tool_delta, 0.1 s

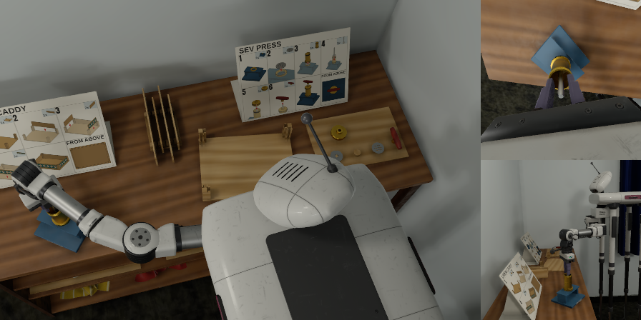R -520 1531 576, 0 100 1, 80 -1 59, 26. Base. Camera 1714, 4 90 44, 100 -4 0

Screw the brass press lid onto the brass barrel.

R500500494 B500500500
